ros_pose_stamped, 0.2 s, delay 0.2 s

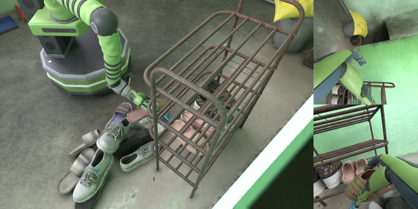R 535 -516 278, 74 17 -65, 38 -91 19, 90, tips 16 -8 146, 23 93 144, 6 100 144. L 635 -19 707, 56 -81 17, -79 -46 40, 118, tips 15 27 141, 23 -110 144, 6 -110 144. Camera 614 -1223 1217, -5 60 -80, 100 6 -2
right_pose: {position: {x: 0.5349, y: -0.5163, z: 0.2781}, orientation: {x: 0.884, y: 0.216, z: 0.415, w: 0.004}}
right_gripper: {position: 0.0899}
right_thumb: {thumb_x: 0.0156, thumb_y: -0.0083, thumb_z: 0.1456}
right_index: {index_x: 0.0231, index_y: 0.0931, index_z: 0.1440}
right_middle: {middle_x: 0.0057, middle_y: 0.1000, middle_z: 0.1440}
left_pose: {position: {x: 0.6347, y: -0.0188, z: 0.7068}, orientation: {x: 0.621, y: -0.177, z: 0.587, w: 0.488}}
left_gripper: {position: 0.1181}
left_thumb: {thumb_x: 0.0151, thumb_y: 0.0275, thumb_z: 0.1409}
left_index: {index_x: 0.0232, index_y: -0.1102, index_z: 0.1438}
left_middle: {middle_x: 0.0061, middle_y: -0.1103, middle_z: 0.1437}

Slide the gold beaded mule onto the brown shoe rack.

right_pose: {position: {x: 0.5467, y: -0.5281, z: 0.3796}, orientation: {x: 0.838, y: 0.209, z: 0.504, w: 0.014}}
right_gripper: {position: 0.0748}
right_thumb: {thumb_x: 0.0160, thumb_y: 0.0114, thumb_z: 0.1498}
right_index: {index_x: 0.0216, index_y: 0.0728, index_z: 0.1426}
right_middle: {middle_x: 0.0059, middle_y: 0.0880, middle_z: 0.1434}
left_pose: {position: {x: 0.6346, y: -0.0189, z: 0.7068}, orientation: {x: 0.621, y: -0.177, z: 0.587, w: 0.488}}
